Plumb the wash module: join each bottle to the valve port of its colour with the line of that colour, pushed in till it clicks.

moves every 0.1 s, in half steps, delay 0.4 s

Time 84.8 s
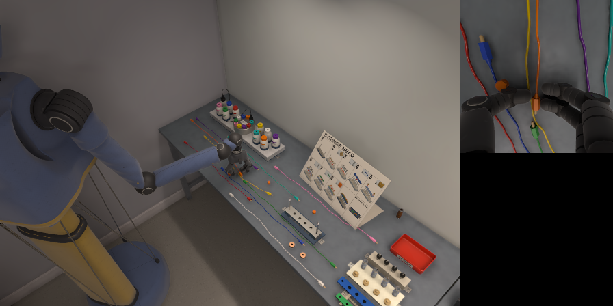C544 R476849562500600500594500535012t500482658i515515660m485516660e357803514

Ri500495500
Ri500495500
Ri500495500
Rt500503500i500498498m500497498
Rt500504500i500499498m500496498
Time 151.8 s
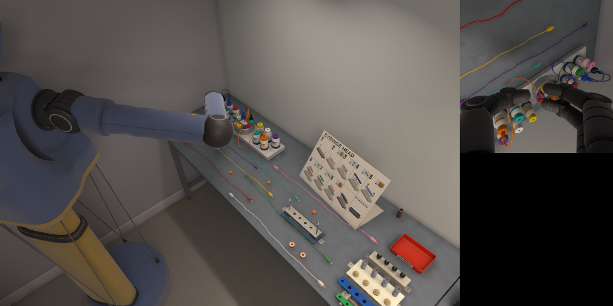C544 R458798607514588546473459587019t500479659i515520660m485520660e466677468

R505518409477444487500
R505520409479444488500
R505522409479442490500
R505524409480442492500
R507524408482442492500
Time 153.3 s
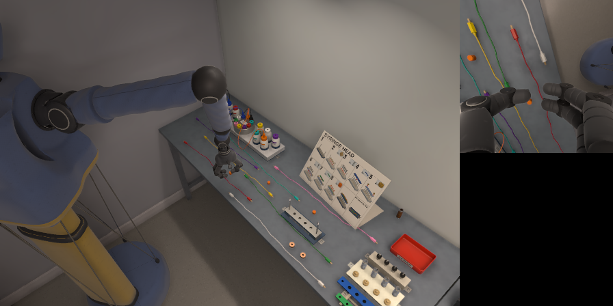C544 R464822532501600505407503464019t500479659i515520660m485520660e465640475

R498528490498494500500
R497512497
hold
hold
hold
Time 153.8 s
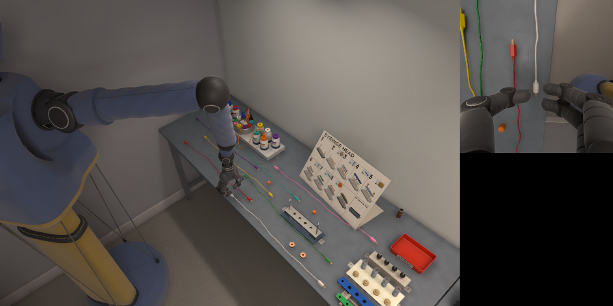C544 R466837520499600500421500439019t500479659i515520660m485520660e466650472

hold
R501516496500496498500
R505534493500494498500
R503542493
R502538498502498500500
R500528498
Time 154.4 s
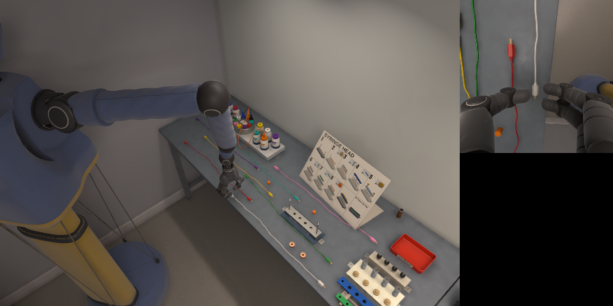C544 R466838519500600500421500438019t500479659i515520660m485520660e466653472

R496516499
R496506499
hold
hold
Rt500505500i500495500m500495500
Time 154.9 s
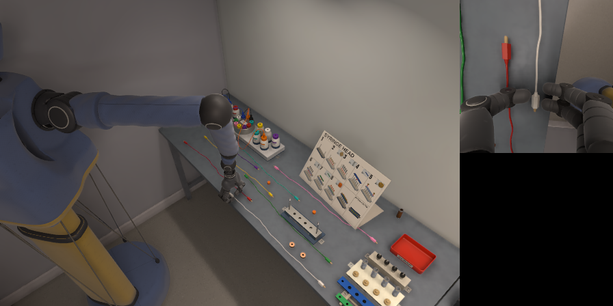C544 R467848519500600500423500436019t500479659i515520660m485520660e467664468

hold
Rt500504500i500495500m500495500
Rt500503500i500495500m500495500
Rt500503500i500495500m500495500
Rt500504500i500495500m500495500
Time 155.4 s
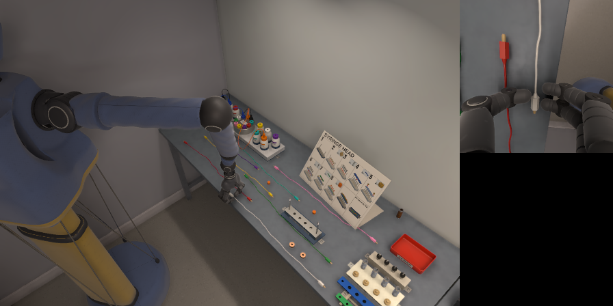C544 R467849519500600500423500436012t500482659i515517660m485516660e467664468

Rt500498500i500495500m500500499
Rt500503497i500497498m500496497
Rt500511493i500493495m500490495
Rt500510494m500491496
Rt500510494i500495497
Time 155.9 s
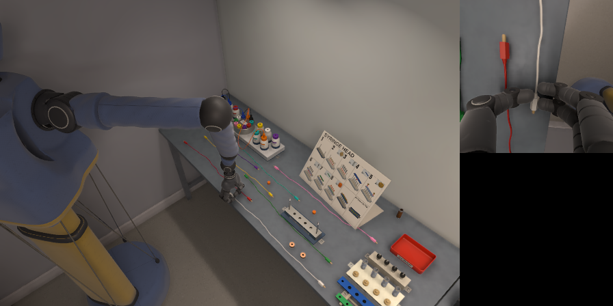C544 R467848519500600500423500436004t500485659i515510660m485513661e467664468

Rt500511494i500495498m500490496
hold
Rt500512493i500495497m500489495
hold
Rt500513492i500494497m500488495
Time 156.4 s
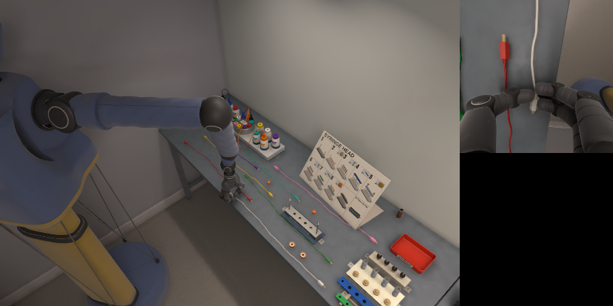C544 R467849519500600500423501436001t500486659i515506658m485512660e467664468

hold
Rt500514491i500493496m500487494
hold
Rt500515490i500492495m500486493
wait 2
Rt500516489i500492495m500485493
hold
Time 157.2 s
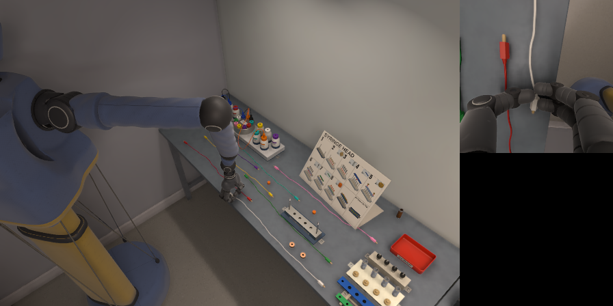C544 R467848519500600501423501436000t500486659i515505658m485512660e467664468

Rt500517488m500484492
hold
R498496500t500518487i500491494m500483492
R499482504500504500500
R499466513502510498500t500519487i500491494
R499450531505522495500t500520486i500491494m500482491
R498442549511534494500
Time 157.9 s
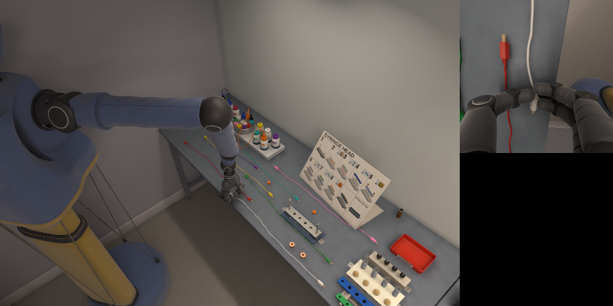C544 R467848519500600501423500436000t500486660i515504658m485512660e467664468

R499442564515544495500t500521484i500490493m500481490
R500448567515548495500
R500454566516550497500
R502458565518548498500t500522483i500489492m500479489
R500460567520548498500
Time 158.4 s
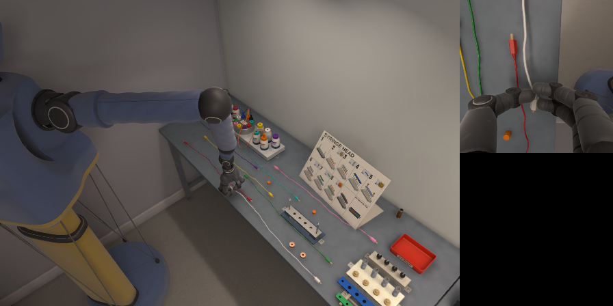C544 R467838527504600506412507453000t500487660i515503657m485512660e466653471

R500464566520548498500
R500464566520548500500t500524482i500488492
R499466562521548502500
R501468563521548504500
R499470564523546503500i500487491m500478488
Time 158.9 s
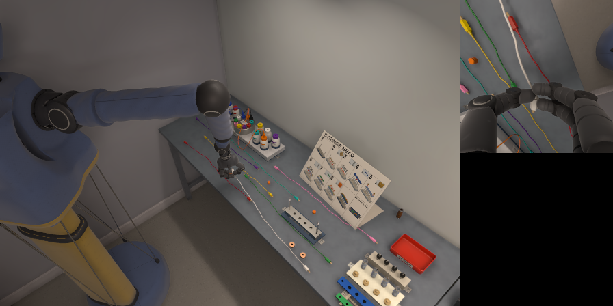C544 R468827546512598518401513500000t500487660i515502657m485512660e466650470

R499470562524546505500
R499470562526546505500
R499470564526546507500
R499472564526544509500
R501474561526542509500
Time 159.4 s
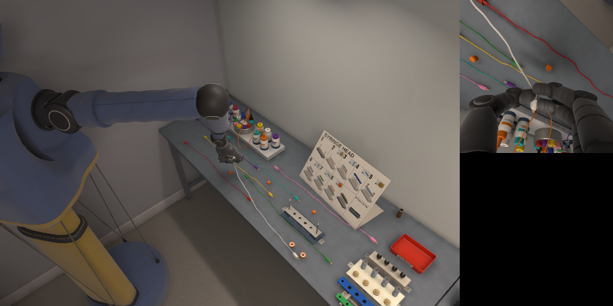C544 R469819564521593529411506545000t500487661i515502658m485512660e466654468

R501476559529542510500
R501474559529542510500
R501476559529542512500
R501476559532542514500
R500478557532540514500
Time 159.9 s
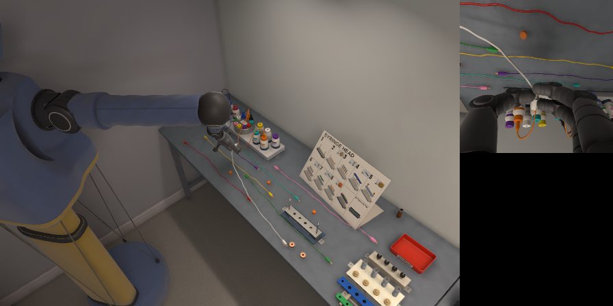C544 R470812582528587541438484577000t500487661i515502658m485512660e466661467

R500478557532538514500
R500478557532538516500
R500478557532536518500
R500480557535536519500
R500480555535534519500
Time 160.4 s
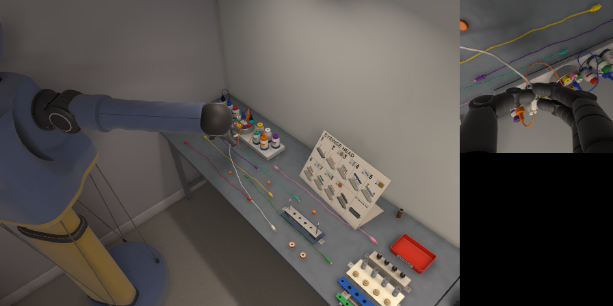C544 R471805600537577552478452585000t500487661i515502658m485512660e466673467

R502482555535534519500
R502482555537532519500
R501484553537530521500
R501484551538530523500
R501484551538530523500
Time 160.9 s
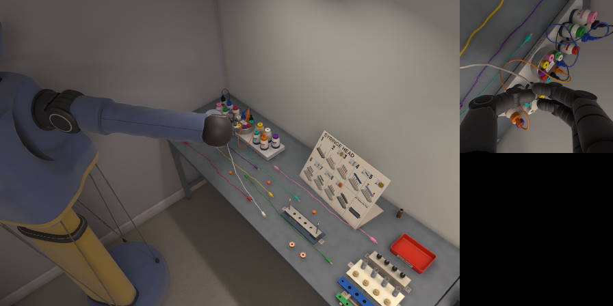C544 R472801614542568560513430570000t500487661i515502658m485512660e465687468

R501486551540528522500
R501488551540526524500
R500490549540524524500
R502488549540522524500
R502492547540522524500
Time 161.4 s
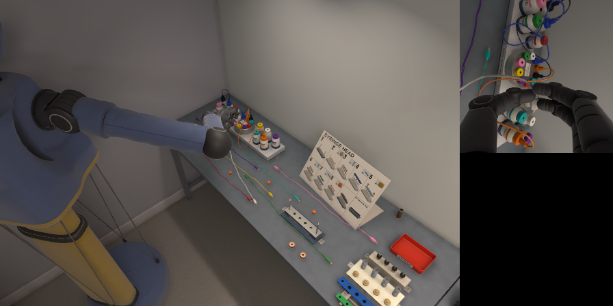C544 R473797629547555568545418535000t500487661i515502658m485512660e462705469

R502494547540522526500
R501496545540518526500
R501498543540516526500
R503502542543516528500
R503506540543516530500
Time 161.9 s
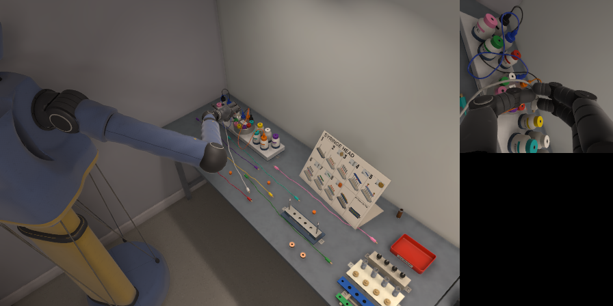C544 R475795643552541575568427493000t500487661i515502658m485512660e453728473

R502510536541514528500
R501518535541512528500
R502526530540510524500
R501536524536508523500e444566533
R501544516526504517500e455550530
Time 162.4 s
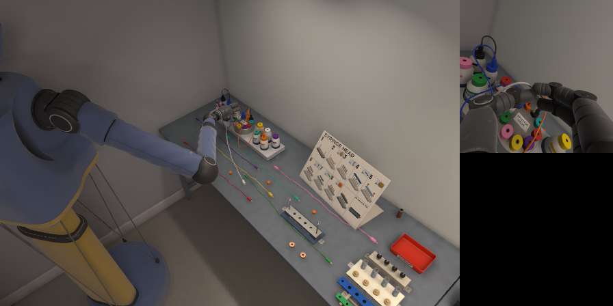C544 R476797656555525580581462456000t500487661i515502658m485512660e440751479

R500546510519502510500e462540524
R498538502510502506500
R498524500505502503500
R498512498
hold
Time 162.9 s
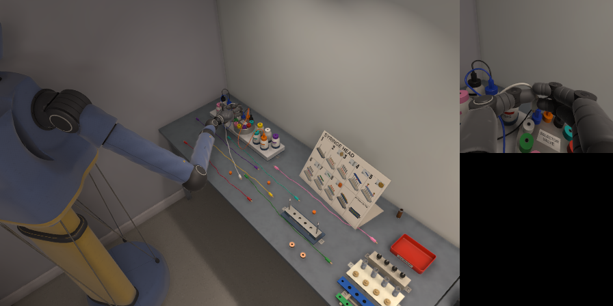C544 R478807663556513582583492445000t500487661i515502658m485512660e426767486

hold
hold
hold
hold
R500498500498500500500
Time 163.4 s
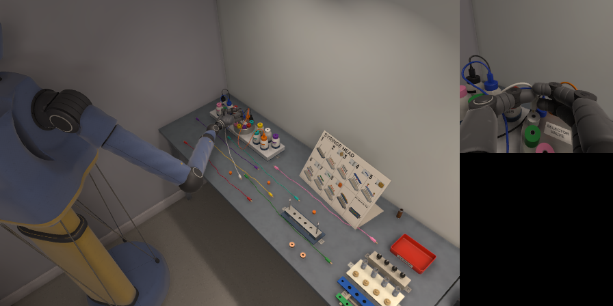C544 R478812663557512582582494444000t500487661i515502658m485512661e424770487

R500502500
R500504500498500500500
R500504500
R500502500
R498504498
R498506498
R498506498
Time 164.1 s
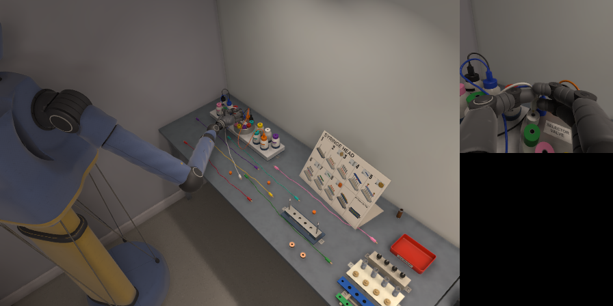C544 R478813663557514581582494444000t500487661i515502658m485512661e424770488

R498506498
R498508498
R498512498498500502500
R498516498
R498520498
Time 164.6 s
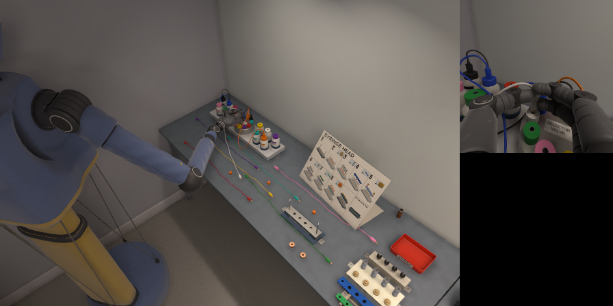C544 R479815663556513581583494444000t500487661i515502658m485512661e423771488

R498520500
R498522498
R498522498
hold
hold
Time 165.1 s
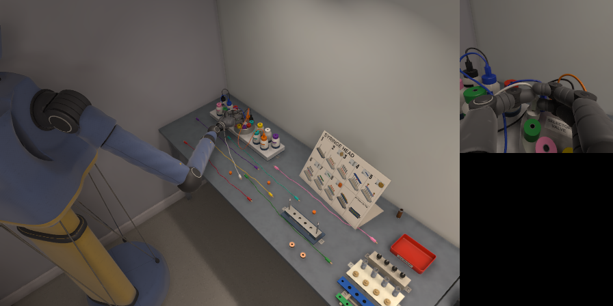C544 R479817663556514581583494444000t500487661i515502658m485512660e422771489

hold
R496506501500500498500t500523482i500488492m500479489e503498503
R496498501t500516488i500495496m500486493
R496496501t500500495i500510501m500500498
Rt500493498i500516502m500507500
Rt500492498i500517502m500507500
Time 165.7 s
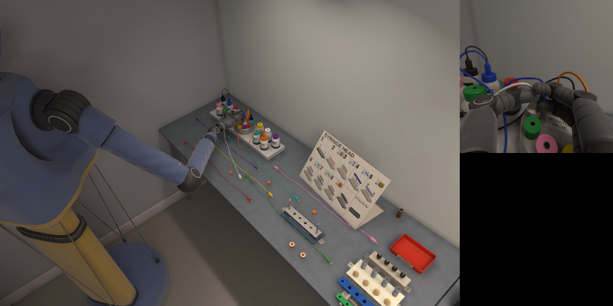C544 R478817663556514581583494444000t500487661i515502658m485512660e422771489

Rt500493500i500509502m500507501
Rt500498501m500503501
hold
R498496498t500501500m500499500
hold
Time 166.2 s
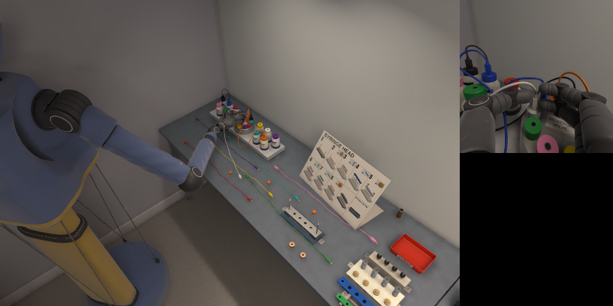C544 R478818664556514581583494444017t500480658i515519660m485518660e422771489

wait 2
R489484488496500499500t500499500i500501500m500501500
R482472473489498498500
R476464456476496495500
R472460445463494492500t500499500m500501500e564428445
R473466440455490489500e576408447
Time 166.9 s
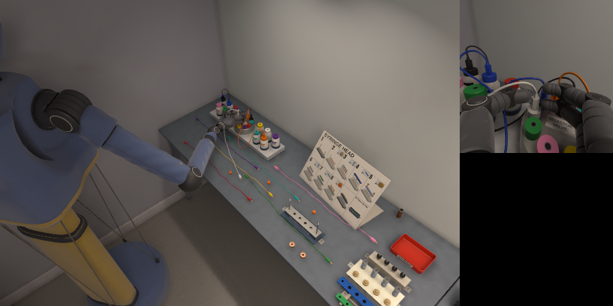C544 R478817663556514581583493444017t500480658i515519660m485519660e423771488

R477472440452486488500e574400455
R481478441450482488500e572396462
R483482440450480488500e567392471
R487484439452480488500e561394479
R489486439452478488500e554396486
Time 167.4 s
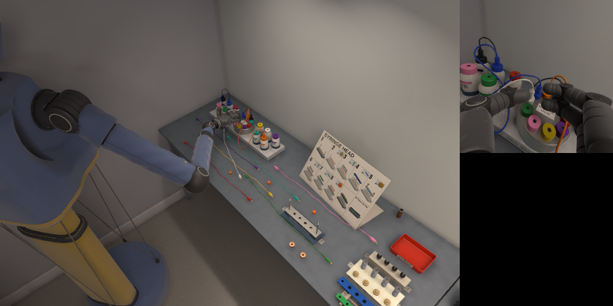C544 R472810650554534577584473454019t500479658i515520660m485520660e439752474

R493490438453474490500
R495492438453472492500
R496492435455470491500
R498494435456468493500
R500498434456466493500
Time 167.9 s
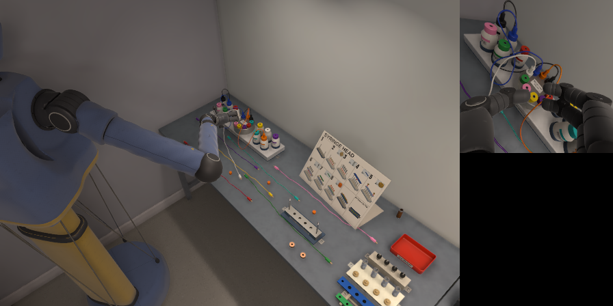C544 R468807634546559566585448487019t500478658i515520660m485520660e454724468

R504498434458466495500
R506500431460464496500
R506502431462462496500
R508506433462460496500
R510506432465460497500
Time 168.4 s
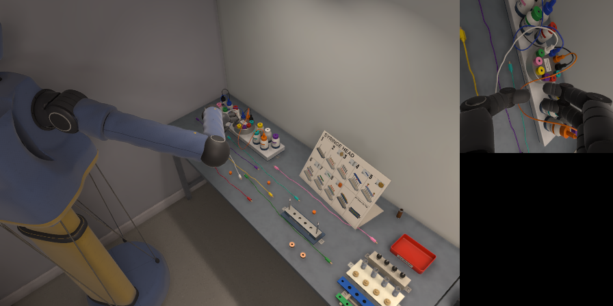C544 R467807617535579551576445533019t500478658i515520660m485520660e462703468

R510508432467460501500
R511510430469458500500
R514512432470456502500
R515516429472454502500
R515520427474454504500
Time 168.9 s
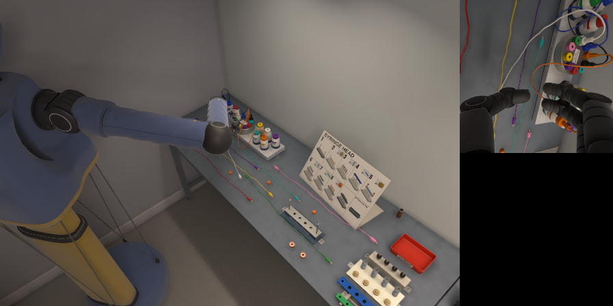C544 R469810598523591534554459574019t500478658i515520660m485520660e465689468

R517524427477454505500
R519528428477454505500
R521534428479454507500
R522542430483456506500
R521548434485460505500
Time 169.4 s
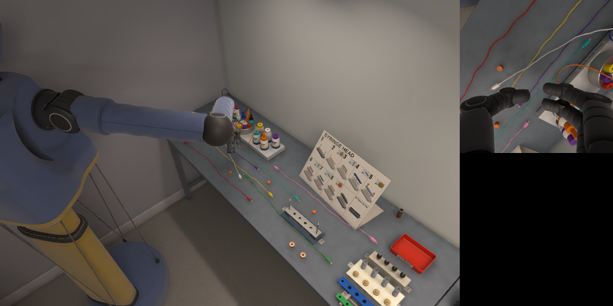C544 R473815579511598517517482597019t500478658i515520660m485520660e466680468

R515552448489468504500
R511550465493478504500
R506542478496488501500
R500530490
R497512497
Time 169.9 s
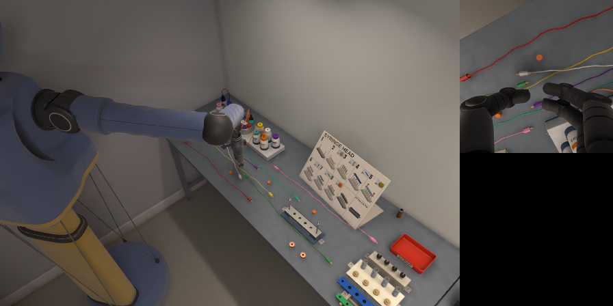C544 R479829559501600502475498597019t500478658i515520660m485520660e466683467

R498500498500500500500
hold
hold
hold
R493504487
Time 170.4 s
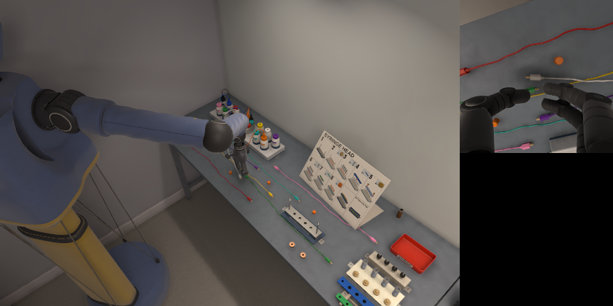C544 R480836556500600500470500595019t500478658i515520660m485520660e465689467

R486514474
R485524468500498500500
R486530472
R490532482
R494528489
